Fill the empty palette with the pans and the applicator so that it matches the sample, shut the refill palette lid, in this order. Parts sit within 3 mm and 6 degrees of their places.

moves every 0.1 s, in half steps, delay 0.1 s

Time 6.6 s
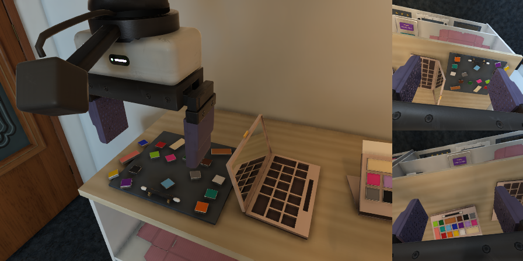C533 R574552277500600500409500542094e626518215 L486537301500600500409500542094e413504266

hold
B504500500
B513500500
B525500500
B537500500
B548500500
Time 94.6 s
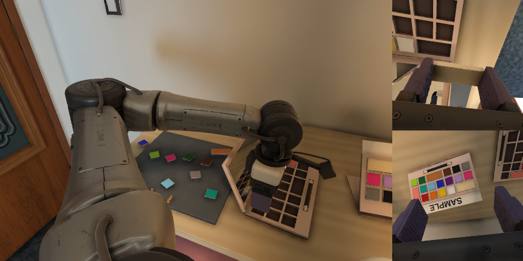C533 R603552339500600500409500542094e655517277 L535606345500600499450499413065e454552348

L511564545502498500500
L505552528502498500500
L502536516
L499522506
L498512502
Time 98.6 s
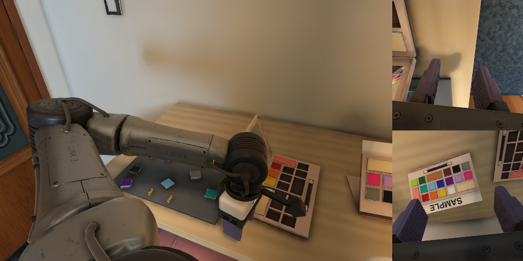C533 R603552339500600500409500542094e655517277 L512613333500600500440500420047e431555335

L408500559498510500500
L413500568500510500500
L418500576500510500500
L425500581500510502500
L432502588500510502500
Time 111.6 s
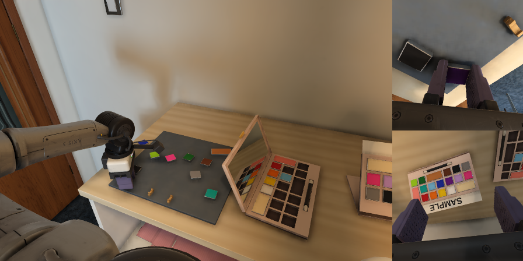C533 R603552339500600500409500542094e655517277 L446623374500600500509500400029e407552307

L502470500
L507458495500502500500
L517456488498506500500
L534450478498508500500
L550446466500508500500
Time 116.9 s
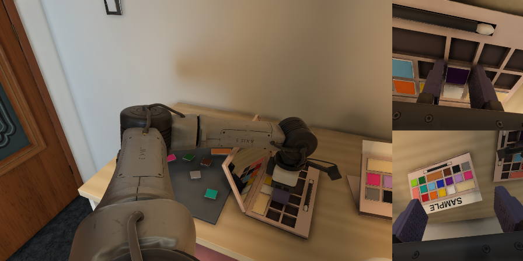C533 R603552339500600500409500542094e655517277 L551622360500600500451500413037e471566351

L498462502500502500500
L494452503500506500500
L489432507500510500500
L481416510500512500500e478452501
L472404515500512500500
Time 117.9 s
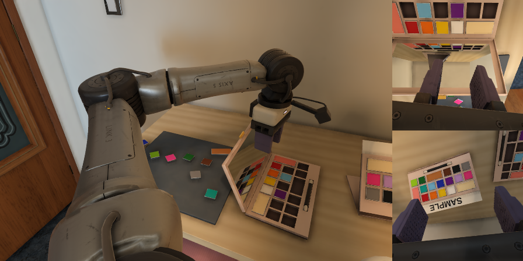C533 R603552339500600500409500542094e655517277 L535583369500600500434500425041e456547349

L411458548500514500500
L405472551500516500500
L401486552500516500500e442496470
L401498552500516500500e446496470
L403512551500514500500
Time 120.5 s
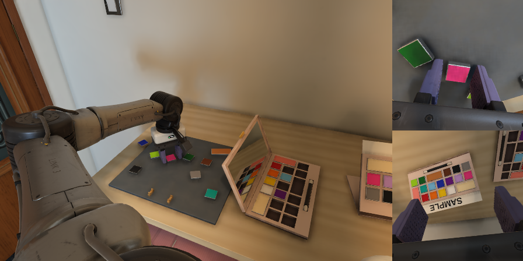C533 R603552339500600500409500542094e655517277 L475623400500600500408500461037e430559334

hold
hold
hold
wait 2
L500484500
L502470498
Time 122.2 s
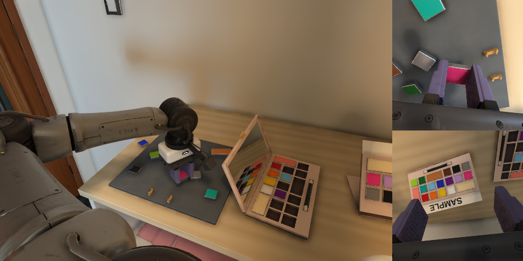C533 R603552339500600500409500542094e655517277 L487613364500600501418500443029e418555322

L551502404498482500500
L560500407498484500500
L567500414500484500500e536508536
L576500423500484498500e550508549
L585500434498484498500
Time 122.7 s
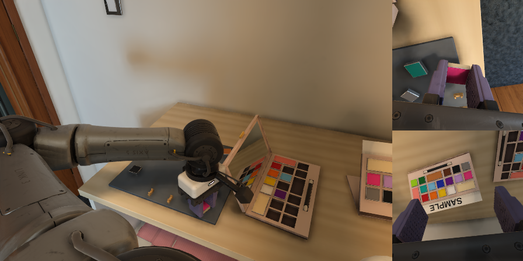C533 R603553339500600500409500542094e655517277 L503614339499600501428500431029e424557329

L592500445498482500500
L600500462500482500500
L601500482500484500500
L593502520500484500500
L581504553500484498500
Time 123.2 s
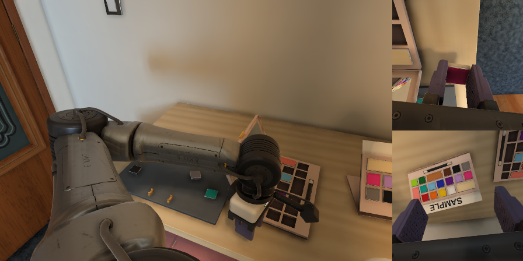C533 R603552339500600500409500542094e655517277 L528614329499600500439500420029e450563345

L564510565500484498500
L547516559500486500500e542502515
L531520543502488500500
L517518528502492500500
L508516513500496500500
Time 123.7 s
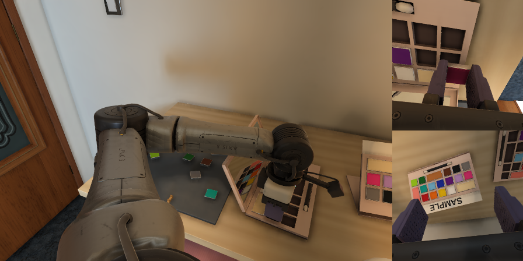C533 R603552339500600500409500542094e655517277 L542617343500600500450500413029e461565349

L503510506
hold
L498504500
hold
hold
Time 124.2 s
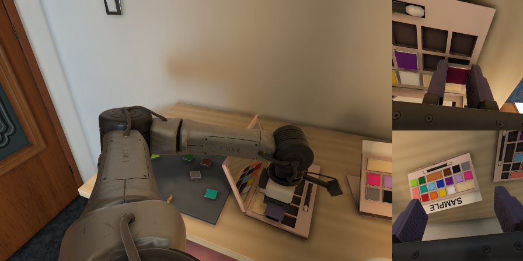C533 R603552339500600500409500542094e655517277 L543619344499600500451500413029e461566349

hold
L500506500
L500512498500498500500
L500516498
L500514500
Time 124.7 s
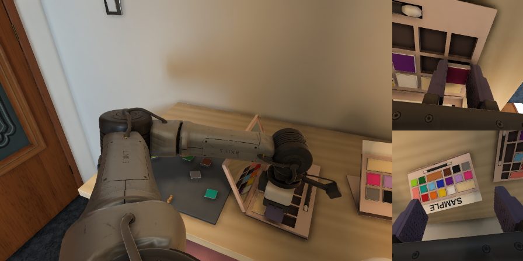C533 R603552339500600500409500542094e655517277 L543622344499600500452500412029e462567349

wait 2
L500500500
hold
L500500500500500500510
L500504500500500500508
L500506500
hold
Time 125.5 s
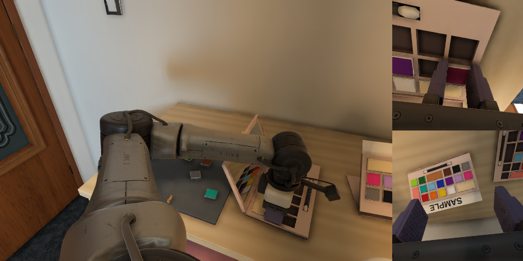C533 R603552339500600500409500542094e655517277 L542623344499600500452500412037e462568349

hold
hold
hold
hold
L500488500
L500476500500498500510
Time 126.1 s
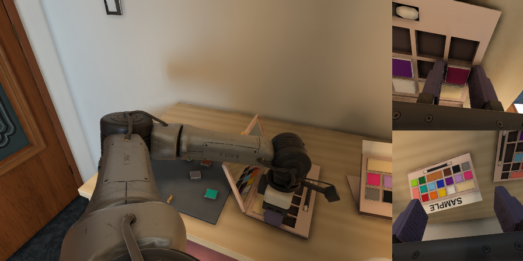C533 R603552339500600500409500542094e655517277 L543622344499600500452500412037e462568349

L498464496500480500500
L493456489500460500500
L486440479500442500500
L477428470500430500500
L465432454500420500500
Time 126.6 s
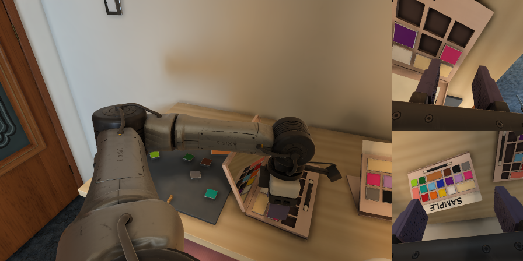C533 R603552339500600500409500542094e655517277 L540608340500600500490500400047e458563349

L451446439500412500500e458470489
L431470445500408500500e437476477
L412490466500408500500e413492458
L401500495498408500500e395494442
L398502522498410500500e393488430
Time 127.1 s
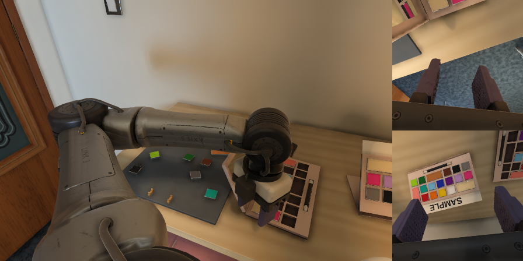C533 R603552339500600500409500542094e655517277 L520601330500600500568500426047e439558340

L402502539498410500500e399486425
L405498547500410500500e411480424
L408500555500410502500e425482428
L416500562500410502500e443484440
L444500575500410500500
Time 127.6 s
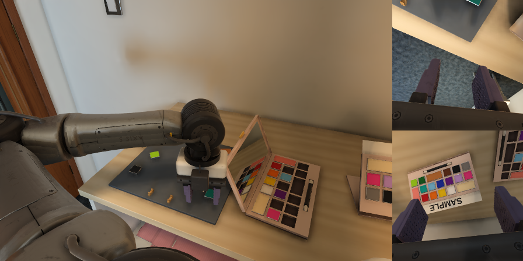C533 R603552339500600500409500542094e655517277 L493601345500600500599500510047e416553320

L479504583500410500500
L521526574500410502500
L549548561500412502500
L549562541502416500500
L535564524502424500500
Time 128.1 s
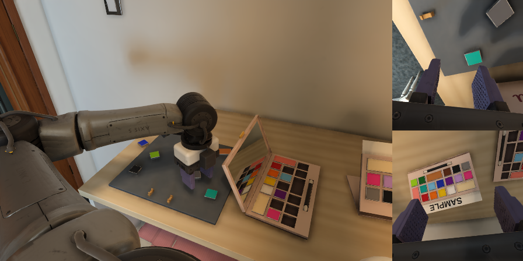C533 R603552339500600500409500542094e655517277 L499609361500600500566500575047e424558328

L520554514500436500500e524518519
L513536509500450500500e515508512
L507516505502472500500
L502506500
hold
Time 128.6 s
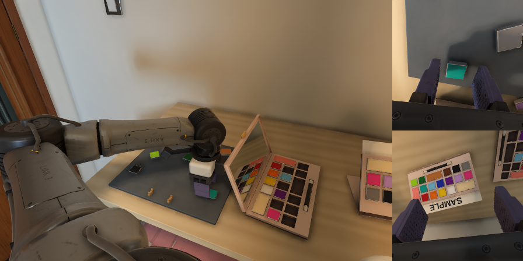C533 R603552339500600500409500542094e655517277 L502618363500600500534500594047e427561331

hold
L498512502500500500500
L498524502
L498524500
L500518500500500500460
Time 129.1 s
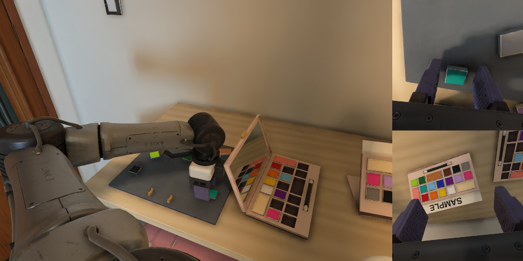C533 R603552339500600500409500542094e655517277 L501621363500600500534500594047e427562331

L500510500500500500460
L500504500500500500460
L500502500
L500502500500500500460
L500500500500500500465
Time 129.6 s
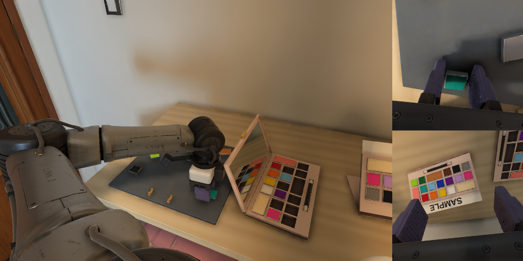C533 R603552339500600500409500542094e655517277 L501623363500600500534500594030e427562331

hold
hold
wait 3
L500484500
L500468500500502500500
L498458500500516500500
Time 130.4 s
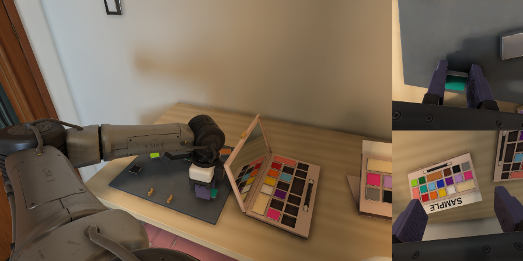C533 R603552339500600500409500542094e655517277 L501620363500600500535500594029e427561331

L494452503500532500500
L493434505500544500500
L491418507500554500500
L489404507500564500500
L485398508498572502500
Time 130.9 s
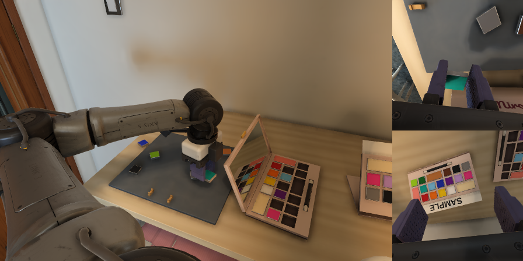C533 R603552339500600500409500542094e655517277 L499600364500600500571499570029e425556329

L483398512500576502500
L492408515500578500500
L535444520500578500500e534480532
L581480525500578500500
L606498526500576500500
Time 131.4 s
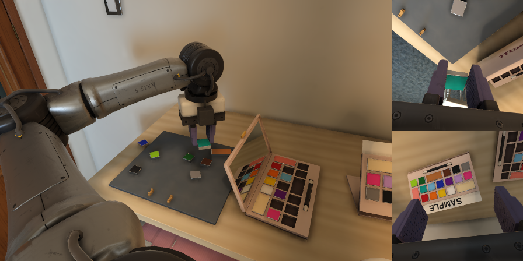C533 R603553339500600500409500542094e655517277 L505582369500600500600500506029e432550335

L607502524500576500500
L605502522500576500500
L605504522500578500500
L605508522500578498500
L603514522500576498500
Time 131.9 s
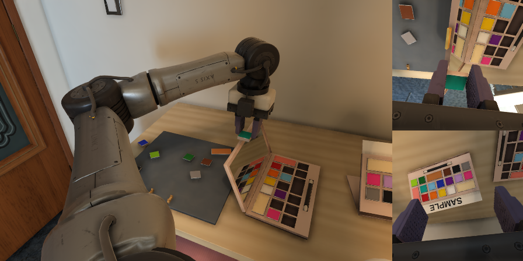C533 R603552339500600500409500542094e655517277 L534583375500600499579500439029e458552349

L601526521502576500500
L597542519502576500500
L586560516500576500500
L574572516500578498500
L562586513500578498500e557530502
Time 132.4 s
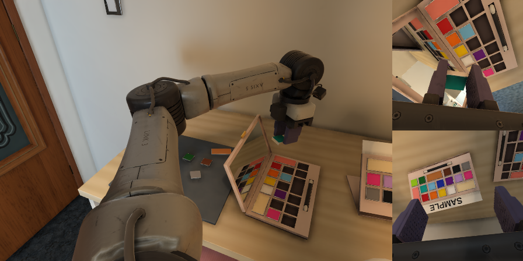C533 R603552339500600500409500542094e655517277 L558595380499600499520499402029e481557354

L550592510502576498500
L533586508502568500500
L519576506500558500500
L511556505500548498500
L506540501502540498500
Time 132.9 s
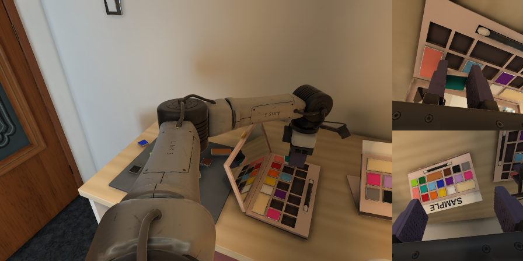C533 R603552339500600500409500542094e655517277 L567617382500600500458500409029e490565353

L502522500500524500500
L500512500
hold
L500504500
L500502500
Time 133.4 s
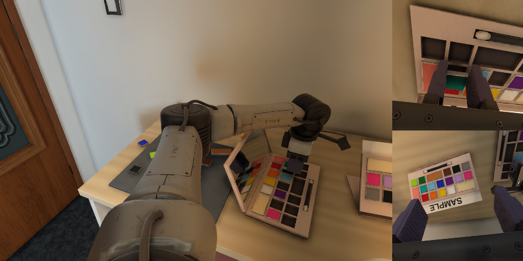C533 R603552339500600500409500542094e655517277 L567619382500600500452500412029e491566353

hold
hold
L500506500
L500512500
L500516500
L500514500
